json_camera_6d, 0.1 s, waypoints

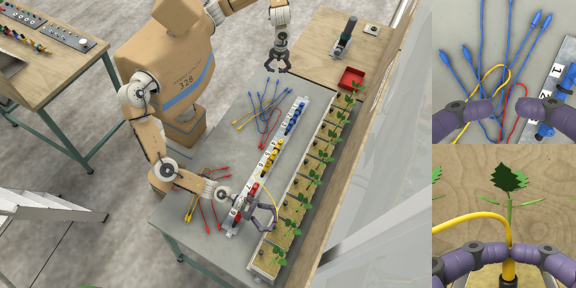R 232 300 1102, 86 41 -30, -51 73 -45, 0, tips 0 -3 130, 0 13 130. L 298 -353 1437, 6 55 84, 98 12 -15, 18, tips 0 18 130, 0 -17 130. Base. Camera 2083, 0 -52 -85
{"right": {"position": [0.232, 0.300, 1.102], "rotation": [-0.032, -0.539, -0.841, -0.510, 0.733, -0.451], "gripper": 0.000, "thumb": [0.000, -0.003, 0.130], "index": [0.000, 0.013, 0.130]}, "left": {"position": [0.298, -0.353, 1.437], "rotation": [0.182, -0.830, 0.528, 0.981, 0.120, -0.149], "gripper": 0.018, "thumb": [0.000, 0.018, 0.130], "index": [0.000, -0.017, 0.130]}, "base": [0.000, 0.000, 0.000]}

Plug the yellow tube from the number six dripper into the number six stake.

{"right": {"position": [0.231, 0.306, 1.115], "rotation": [-0.014, -0.531, -0.847, -0.509, 0.733, -0.451], "gripper": 0.000, "thumb": [0.000, 0.022, 0.105], "index": [0.000, -0.023, 0.094]}, "left": {"position": [0.299, -0.353, 1.437], "rotation": [0.185, -0.829, 0.527, 0.981, 0.123, -0.150], "gripper": 0.018, "thumb": [0.000, 0.017, 0.130], "index": [0.000, -0.017, 0.130]}, "base": [0.001, 0.000, 0.000]}
